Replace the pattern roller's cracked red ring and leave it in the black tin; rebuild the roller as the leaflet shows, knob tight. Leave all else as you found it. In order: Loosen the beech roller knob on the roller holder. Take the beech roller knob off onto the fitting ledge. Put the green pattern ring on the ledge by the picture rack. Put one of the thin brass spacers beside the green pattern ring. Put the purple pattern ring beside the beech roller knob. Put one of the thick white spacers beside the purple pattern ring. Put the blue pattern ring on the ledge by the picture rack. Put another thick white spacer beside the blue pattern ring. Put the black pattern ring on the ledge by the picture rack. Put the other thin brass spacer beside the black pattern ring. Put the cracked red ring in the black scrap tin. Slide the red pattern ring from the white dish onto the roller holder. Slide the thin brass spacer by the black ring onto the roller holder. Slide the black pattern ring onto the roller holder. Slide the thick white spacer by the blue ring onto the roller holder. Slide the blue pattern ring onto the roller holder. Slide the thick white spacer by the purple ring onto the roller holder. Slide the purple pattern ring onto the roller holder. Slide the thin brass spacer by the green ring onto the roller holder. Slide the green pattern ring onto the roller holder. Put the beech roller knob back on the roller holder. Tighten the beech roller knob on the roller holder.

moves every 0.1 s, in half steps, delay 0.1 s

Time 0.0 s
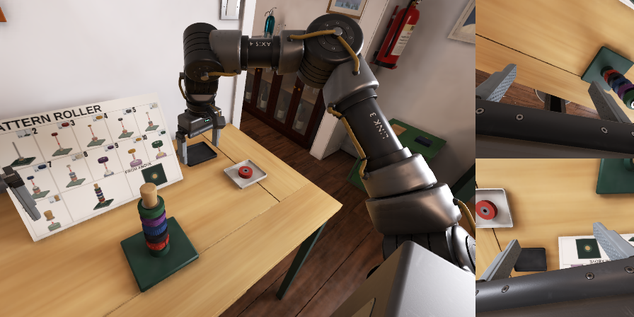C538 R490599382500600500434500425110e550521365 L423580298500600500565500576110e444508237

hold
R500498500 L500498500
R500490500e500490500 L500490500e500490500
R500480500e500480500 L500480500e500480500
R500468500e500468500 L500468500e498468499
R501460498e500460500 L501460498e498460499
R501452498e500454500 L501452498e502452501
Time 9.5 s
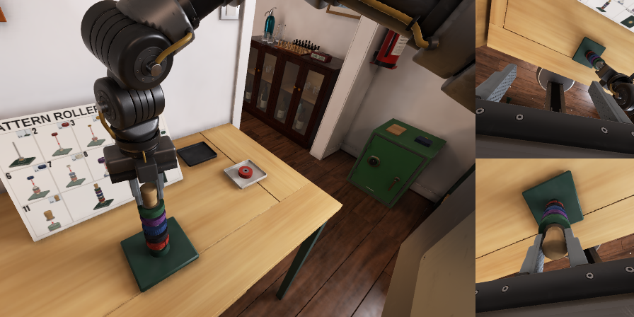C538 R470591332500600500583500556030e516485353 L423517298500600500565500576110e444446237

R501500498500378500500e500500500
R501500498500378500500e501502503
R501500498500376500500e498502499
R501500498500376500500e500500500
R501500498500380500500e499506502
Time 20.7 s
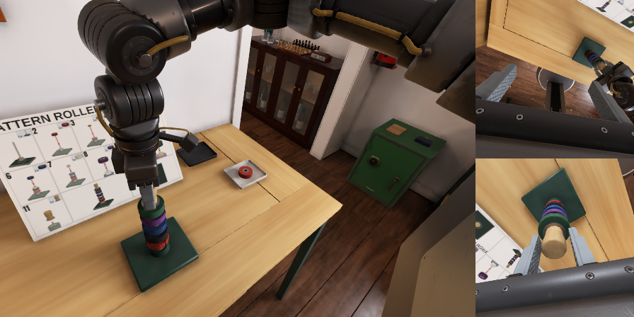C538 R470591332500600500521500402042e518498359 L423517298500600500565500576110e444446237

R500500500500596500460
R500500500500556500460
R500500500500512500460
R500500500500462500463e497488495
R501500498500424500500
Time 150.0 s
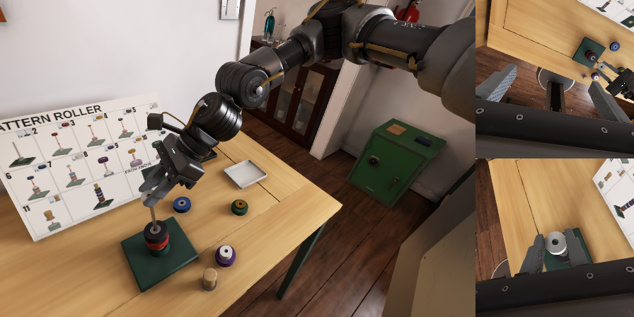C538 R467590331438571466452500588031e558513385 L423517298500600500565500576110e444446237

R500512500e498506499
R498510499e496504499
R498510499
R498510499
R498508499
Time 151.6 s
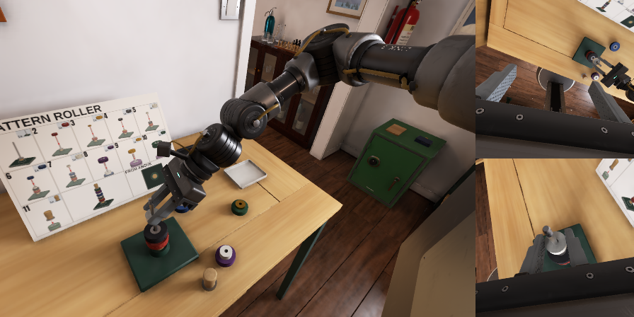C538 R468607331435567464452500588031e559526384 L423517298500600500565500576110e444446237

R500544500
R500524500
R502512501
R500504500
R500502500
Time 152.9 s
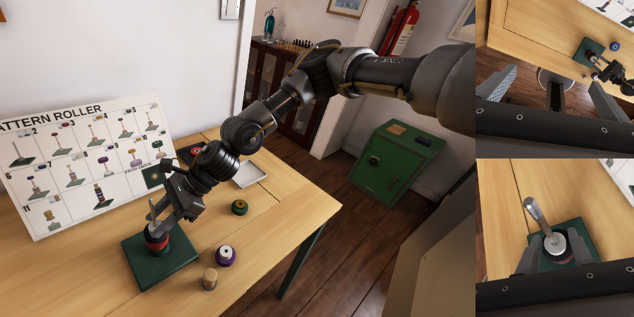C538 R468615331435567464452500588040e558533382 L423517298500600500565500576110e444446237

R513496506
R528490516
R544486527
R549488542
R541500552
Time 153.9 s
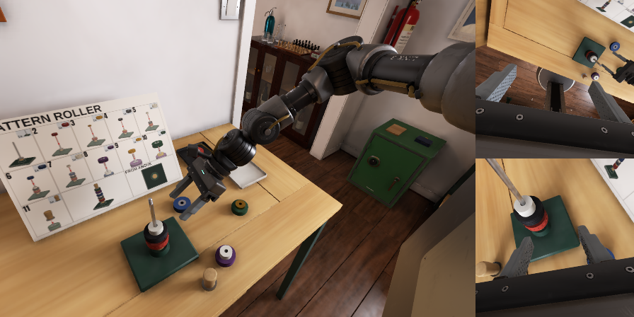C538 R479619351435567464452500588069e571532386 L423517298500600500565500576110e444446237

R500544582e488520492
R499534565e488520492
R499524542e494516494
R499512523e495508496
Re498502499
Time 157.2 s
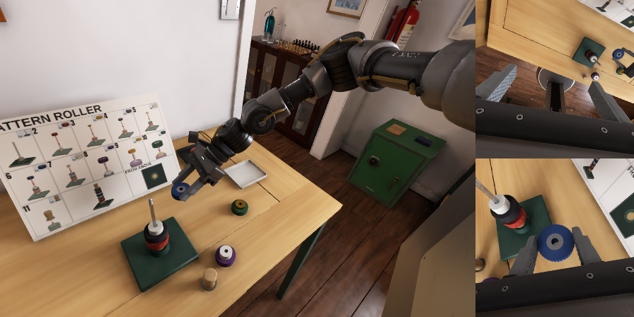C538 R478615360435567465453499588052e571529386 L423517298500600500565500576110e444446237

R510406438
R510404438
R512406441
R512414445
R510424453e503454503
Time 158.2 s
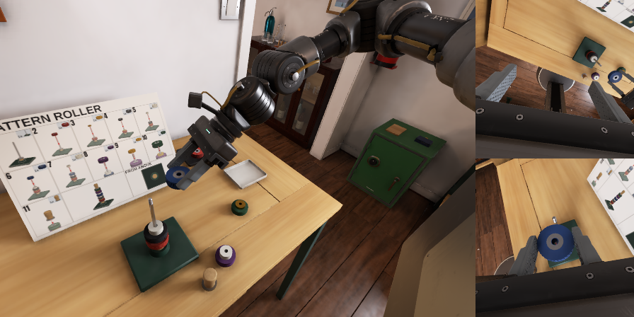C538 R482582338435567465452500588052e577508389 L423518298500600500566500576110e444445237

hold
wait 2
R489500494
R475500485501500498500
R452500473502500494500
R436502464504500493500
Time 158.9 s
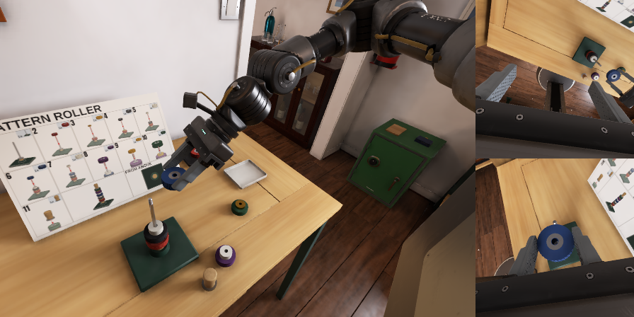C538 R477582336436568465452500588052e571507388 L424517298500600500565500576110e444445237

R440510465504500493500
R456520473
R477528486
R493528496500500500500e481516494
R502518501e492506497
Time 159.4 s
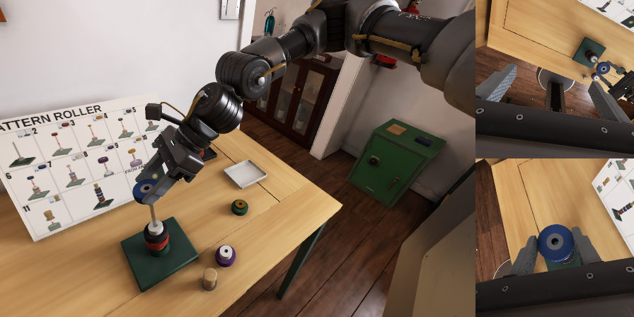C538 R467586330438571466452500588052e558509385 L423518298500600500565500576110e444445237

R502508501
hold
hold
hold
R502500501
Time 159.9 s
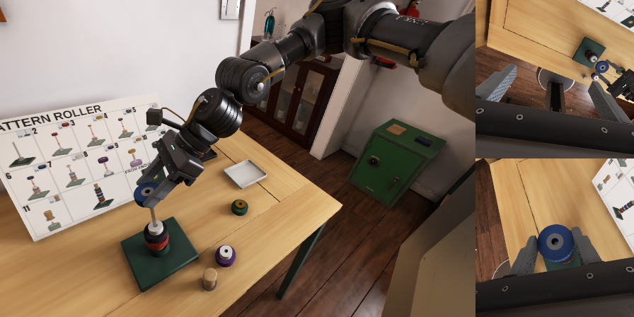C538 R467588331438571466452500588052e557510385 L423517298500600500565500576110e444446237

R502504501
R503508499
R501510498
R498510499
R498510499
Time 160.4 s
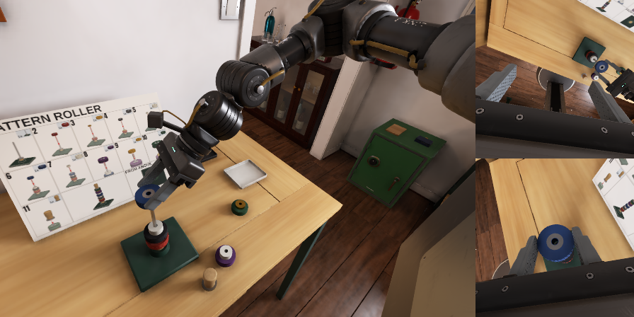C538 R468589331438571466452500588052e557511385 L423517298500600500565500576110e444446237

R500512500
R500512500
R498510499
R498508499
R499508497
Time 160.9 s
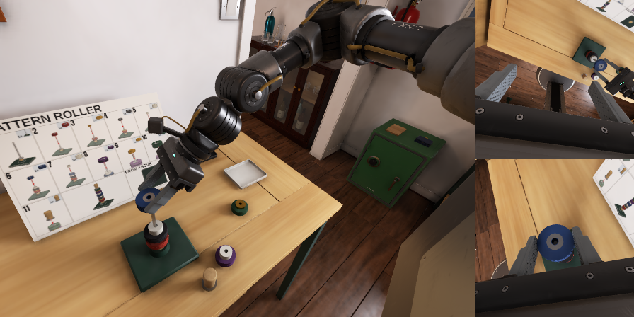C538 R467592331438571466452500588052e557513385 L423517298500600500565500576110e444446237

R499510497
R498508499
hold
hold
hold
R500512500498500506500
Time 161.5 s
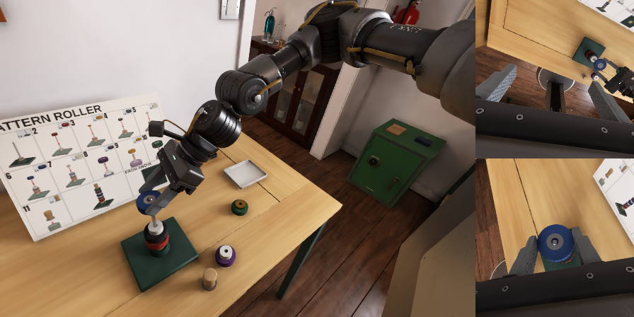C538 R467594331438571466452500588052e557514385 L423517298500600500565500576110e444446237

R500526500495500509500
R500554500495500509500
R500572500
R501574498
R501560498e492536491
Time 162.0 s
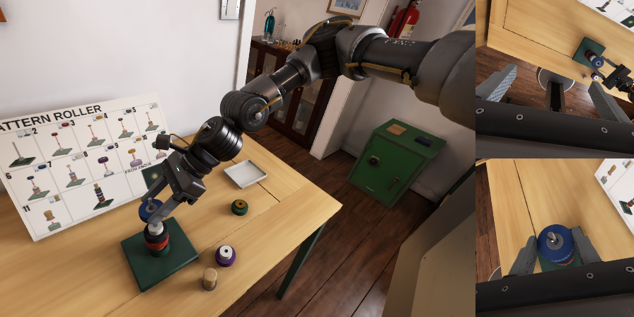C538 R468605331435567464452500588052e558527384 L423517298500600500565500576110e444446237

R500536500
R500518500
hold
hold
hold
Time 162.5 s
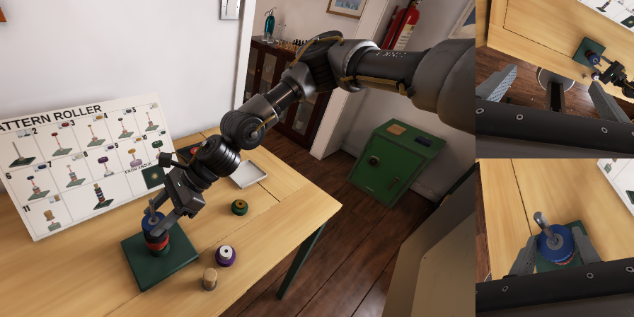C538 R468612331435567464452500588052e557529383 L423517298500600500565500576110e444446237

R500500500500500500510
R500500500500500500509
hold
hold
R506498502
R515496507
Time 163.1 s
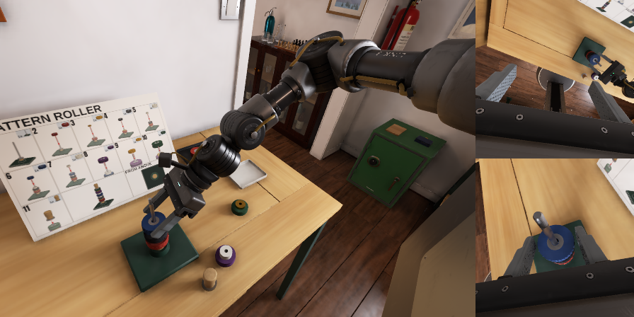C538 R468612331435567464452500588061e557529383 L423517298500600500565500576110e444446237

R531490515
R549484525
R565490526500500500491
R577504516
R586522502
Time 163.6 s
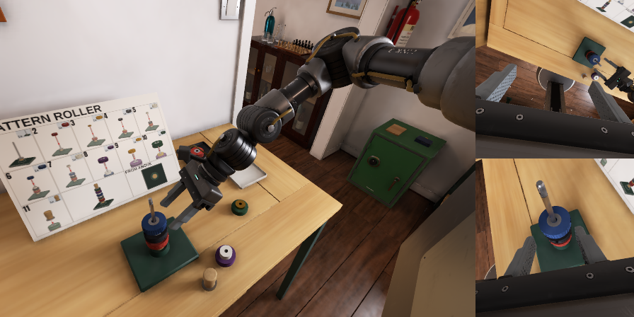C538 R478609335435567465452500588053e567527386 L423517298500600500565500576110e444446237

R592534491
R594544483e583540498
R595548481e584542495
R592546483
R583542486
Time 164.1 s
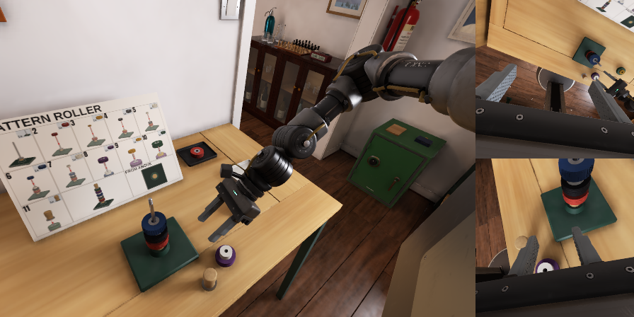C538 R501619332435567465452500588052e586534386 L423517298500600500565500576110e444446237

R563532488
R543524491
R523512495
R510504497
hold
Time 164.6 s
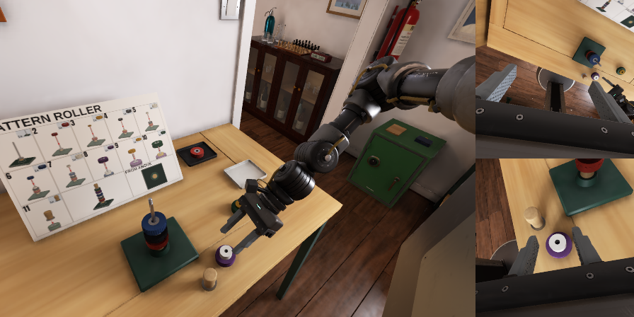C538 R513625330435567465452500588052e597539385 L423517298500600500565500576110e444446237

hold
hold
R494512498
R491526495
R488542492
R487548494
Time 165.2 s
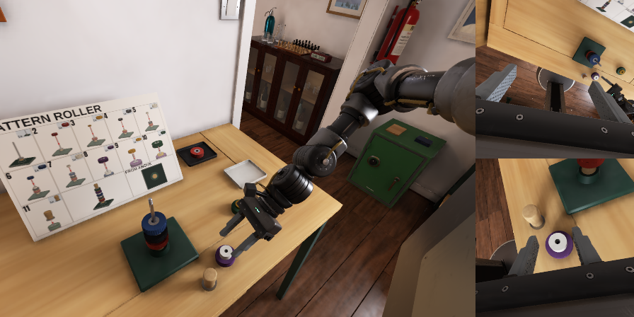C538 R512628329435567464452500588052e596541384 L423517298500600500565500576110e444446237

R491540495
R496524499500500500460
R498510499500500500460
R501504498500500500460
R501502498500500500460
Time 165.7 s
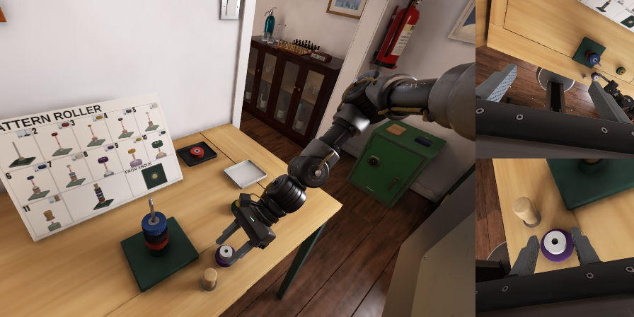C538 R511635328435567464452500588042e592546382 L423517298500600500565500576110e444446237

R500500500500500500465
hold
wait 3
R500490500
R500476500e502482507
R497452501e504468512
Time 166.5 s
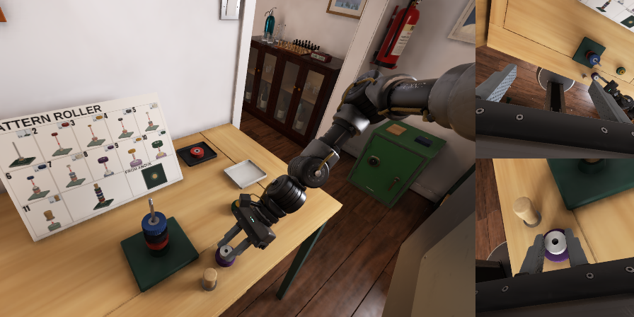C538 R511634328435567464452500588031e593545383 L423517298500600500565500576110e444446237

R491432501e506456515
R473416506e497450516
R454410510e483444518
R442410514e469442517
R437412517e463440515
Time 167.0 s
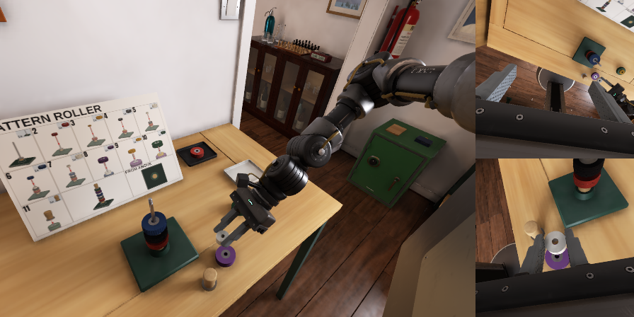C538 R506618330435567464452500588031e592535386 L423517298500600500565500576110e444446237

R435414516e460442512
R435414516e461442510
R438414515e458438507
R438414515
R442424514
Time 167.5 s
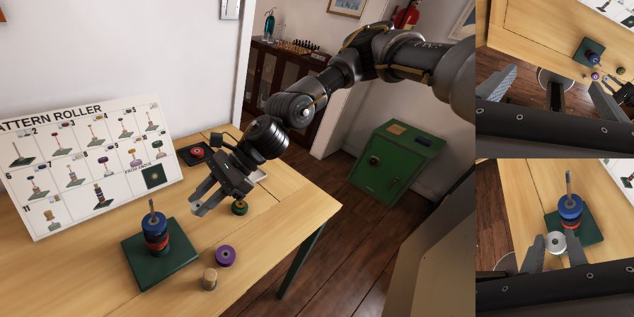C538 R490597334435567464452500588031e583521389 L423517298500600500565500576110e444446237

R447432514
R463452511
R477468505
R490486503
R497494501
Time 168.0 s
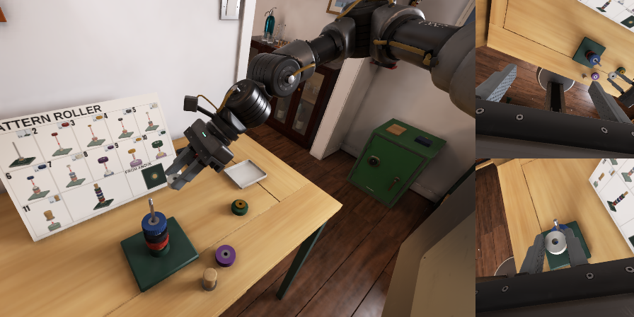C538 R479582337435567464452500588031e576510389 L423517298500600500565500576110e444446237

hold
hold
hold
R489500494
R479500487503500499500
R462500476504500495500
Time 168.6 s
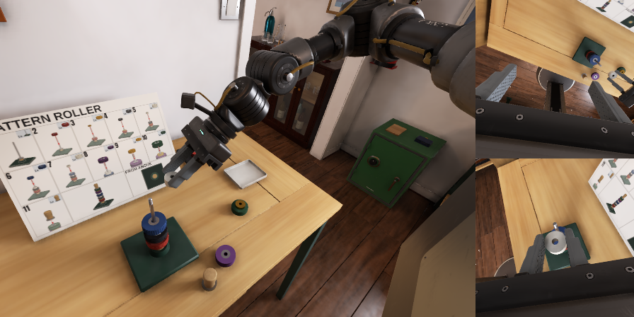C538 R477582336435567464452500588031e573510389 L423517298500600500565500576110e444446237

R449502470504500493500
R450512473504500493500e427494484
R465524480e444502485
R482528490
R497528497
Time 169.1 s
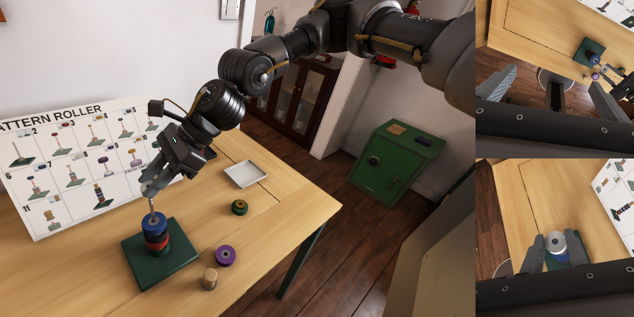C538 R468585331438571466452500587031e560509386 L423518298500600500565500576110e444445237

R502516501
hold
hold
hold
hold
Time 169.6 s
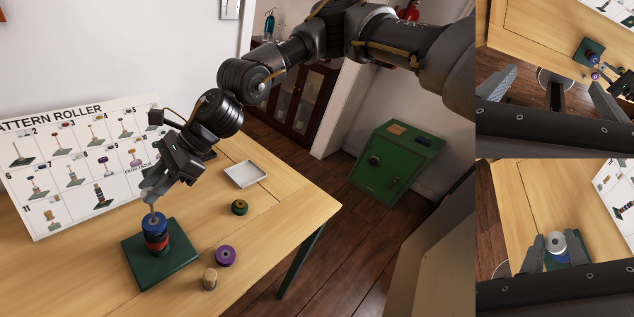C538 R468588331438571466452500588031e559512385 L423517298500600500565500576110e444446237

R502502501
R502504501
R500508500
R500510500
R500510500
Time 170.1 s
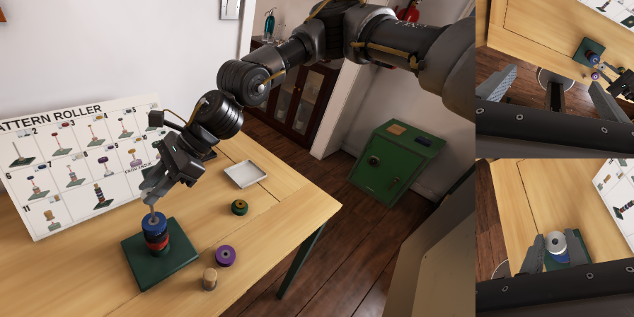C538 R468589331438571466452500588031e559513385 L423517298500600500565500576110e444446237

R498510499
R498512499
R500512500
R498512499
R498510499
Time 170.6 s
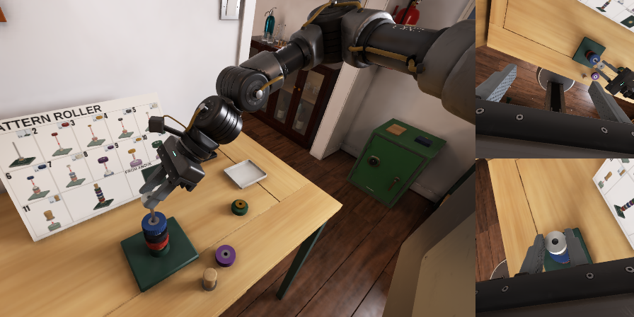C538 R468592331438571466452500588031e558515385 L423517298500600500565500576110e444446237

R499508497
R499508497
R499508497
hold
R498502499
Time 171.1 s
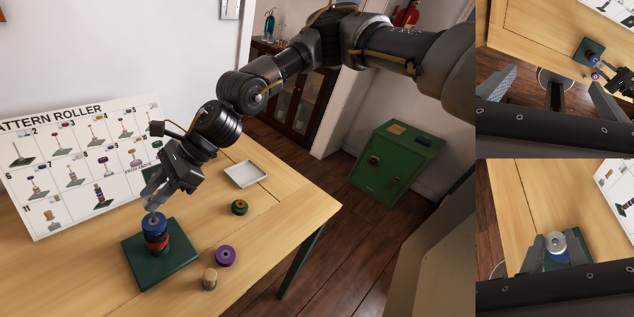C538 R468594331438571466452500588031e558516385 L423517298500600500565500576110e444446237

hold
hold
R500508500497500503500
R500520500496500507500
R500542500496500507500
R502558501496500505500
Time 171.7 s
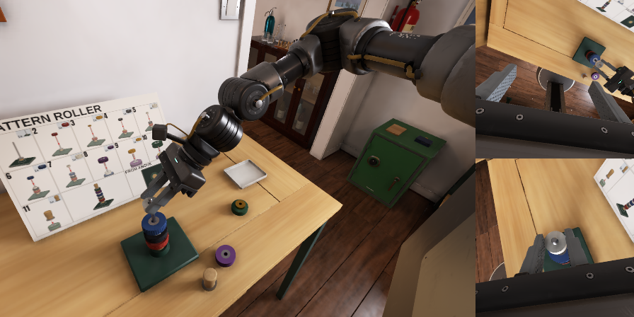C538 R468596331436568465452500587031e559519385 L423517298500600500565500576110e444446237

R500556500
R500544500499502502500
R500524500
R500512500
R501504498
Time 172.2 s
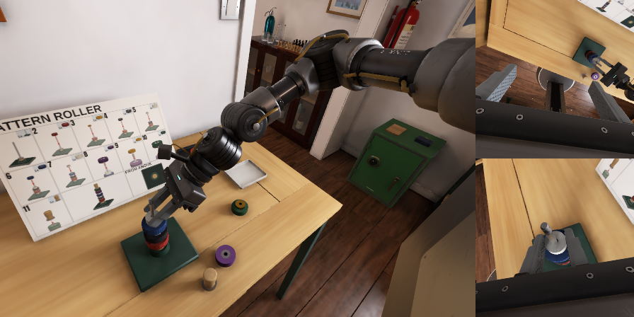C538 R468607331435567464452500588031e560529384 L423517298500600500565500576110e444446237

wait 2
R500500500
hold
R502500501500500500510
R502500501500500500509
R500500500
hold
